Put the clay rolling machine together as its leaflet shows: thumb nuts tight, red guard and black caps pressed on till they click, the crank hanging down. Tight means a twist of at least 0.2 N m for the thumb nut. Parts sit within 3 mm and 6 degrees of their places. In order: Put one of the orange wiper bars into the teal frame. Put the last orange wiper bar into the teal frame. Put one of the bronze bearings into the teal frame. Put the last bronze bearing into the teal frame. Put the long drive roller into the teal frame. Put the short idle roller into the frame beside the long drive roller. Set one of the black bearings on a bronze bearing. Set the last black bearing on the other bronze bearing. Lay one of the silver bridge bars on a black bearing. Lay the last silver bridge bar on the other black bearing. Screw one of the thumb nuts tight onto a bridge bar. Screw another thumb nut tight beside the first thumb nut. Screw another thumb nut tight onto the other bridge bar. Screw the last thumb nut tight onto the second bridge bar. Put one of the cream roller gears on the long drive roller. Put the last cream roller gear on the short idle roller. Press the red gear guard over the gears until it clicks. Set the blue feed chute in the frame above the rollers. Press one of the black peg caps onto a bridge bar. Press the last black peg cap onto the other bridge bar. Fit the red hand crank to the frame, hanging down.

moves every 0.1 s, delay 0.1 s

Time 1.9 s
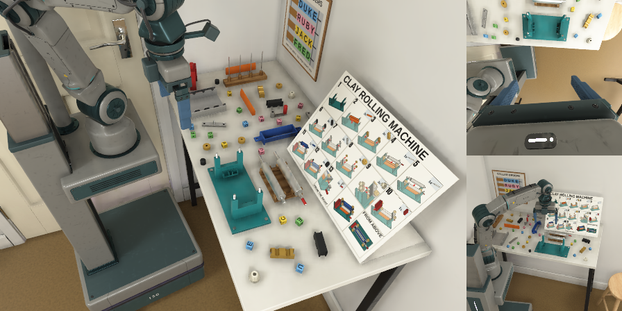C546 R467616391499600500546501411110e390571430

hold
R501500501
R504499504500502499500
R510498511499504499500
R516498519498506498500
R523498527498509497500e509495514
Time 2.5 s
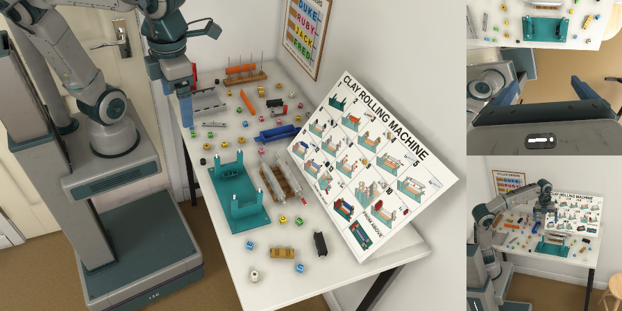C546 R469615393500600500543500410110e391571431

R527499533498512497500e511495517
R532501540498514496500e515494522
R537505549498515495500e517494527
R538509556499517495500e519494530
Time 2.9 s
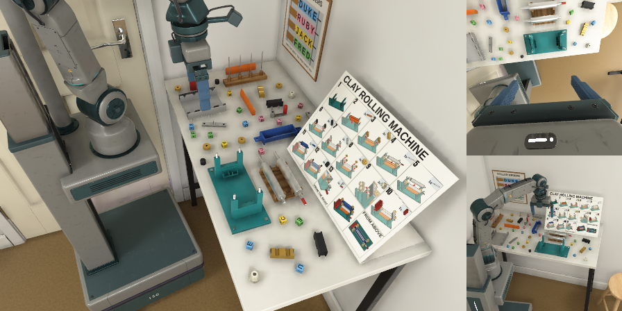C546 R480615407504600496528495404110e396568439

R539514561501520495500
R539520566502522495500
R537527570503523496500
R534533571503524497500
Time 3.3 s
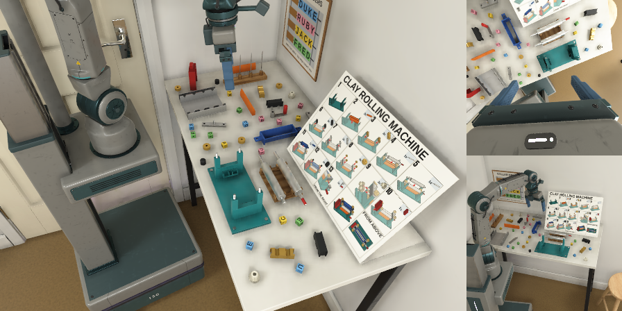C546 R497621433509599493499493400110e405566454

R531540572504525497500
R526546571505526498500e526507536
R519551568506526499500e525509533
R514554563506527500500e525511533
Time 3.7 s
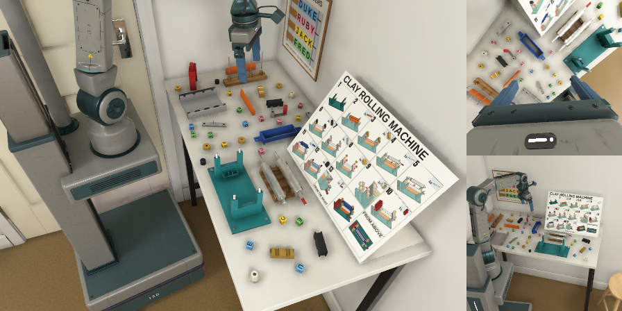C546 R510638464510599494462498408110e416568471

R508555559505527501500e524513533
R504555553505526502500e523514530
R500554546505525503500e521514527
R497550539504523503500e518514524
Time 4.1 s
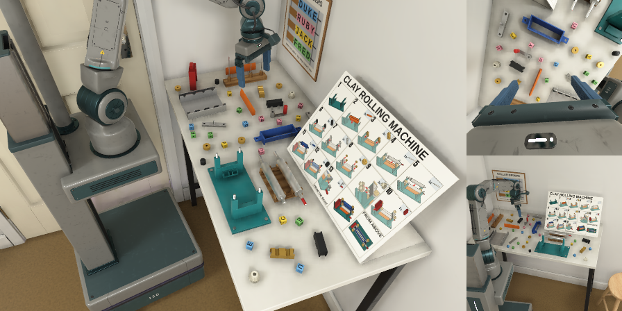C546 R514661489507600497429503430110e427574485

R494545533503521503500e515514520
R493539527502518502500e513512516
R493532520502515502500e510510513
R494524514501511502500e508508510
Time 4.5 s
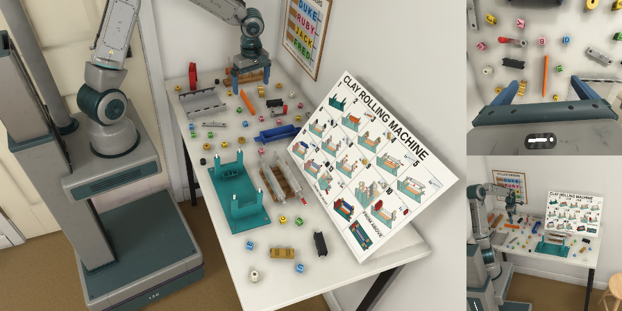C546 R512681504502600499410501456110e434580495

R496516510501507501500e505505506
R498508505501504501500
hold
R500500500500500500500
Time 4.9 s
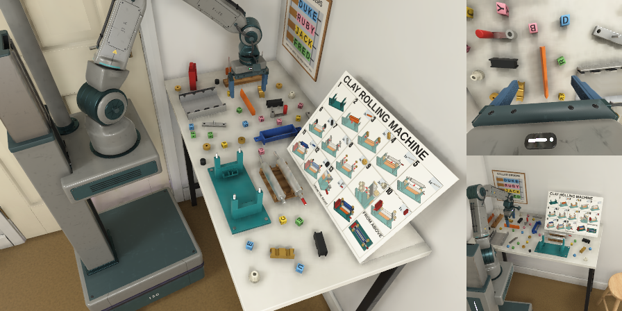C546 R510689508500600500405500467110e436582498

hold
hold
R500508499499500500460
R500516498499500499460
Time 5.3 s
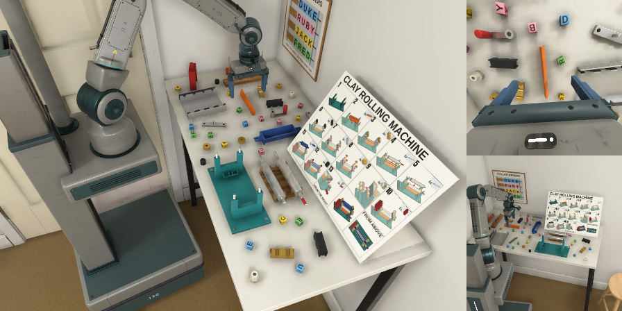C546 R510689508500600500405500467110e436582498

R500521499499500499460
R500520499500500500460
R500516500500500500460
R501512500500500500485
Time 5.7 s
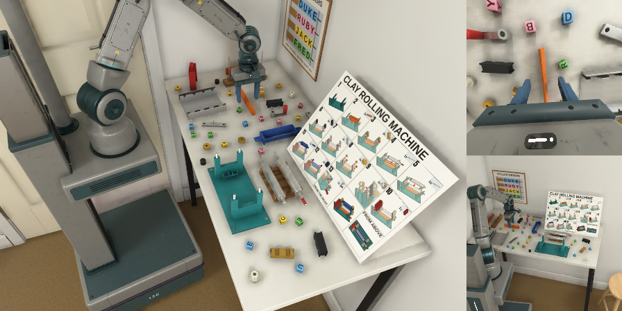C546 R510696508500600499405500467041e439585501

R500507500
hold
hold
R500500500500500500474
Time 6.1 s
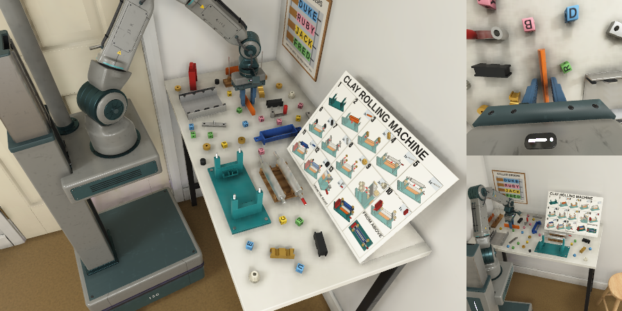C546 R510700508500600499405500467026e441587502

hold
hold
hold
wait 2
R500491500
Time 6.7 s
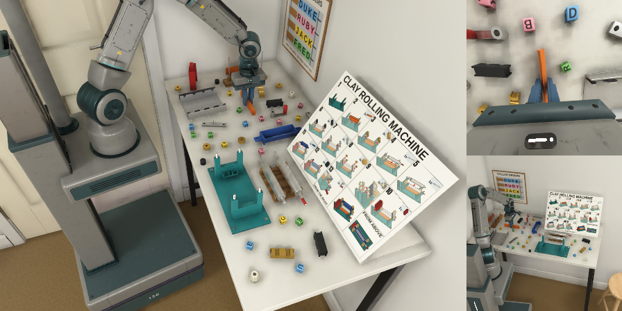C546 R510700508500600499405500467011e441587502

R500480499
R499468494
R498460488
R497453480
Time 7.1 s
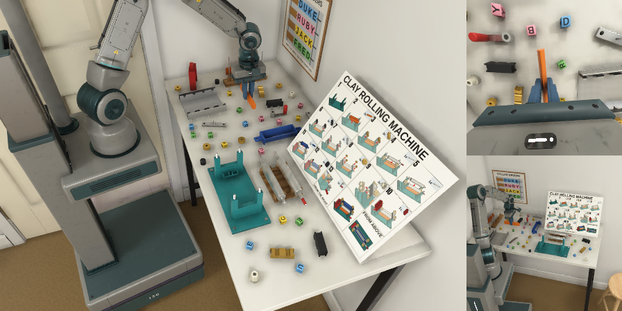C546 R510690506500600499405500467011e438583499

R496452473
R495460461
R494471451
R493481445
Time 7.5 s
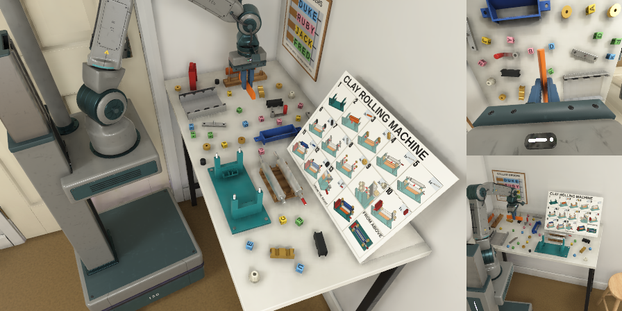C546 R508672493500600500405500467011e429575488

R492489443
R492495441
R492498441
R493500441
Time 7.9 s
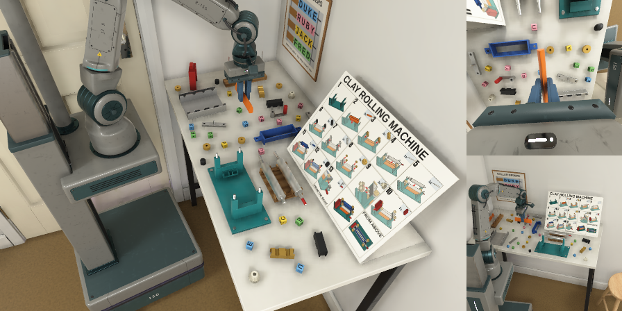C546 R504668468500600500405500467011e426571477

R493500441
R492500441
R492500441
R492500441
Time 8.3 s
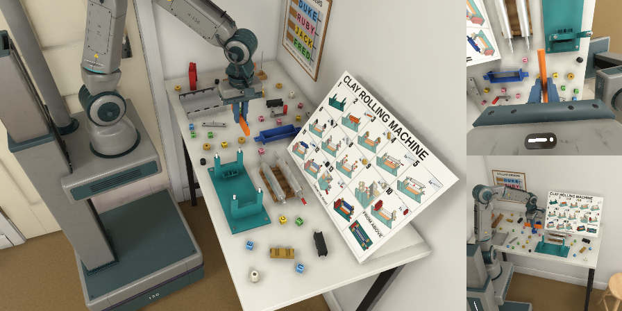C546 R501668443500600500405500467011e426570470

R493500441
R493501441
R492506442499500500500
R494521450
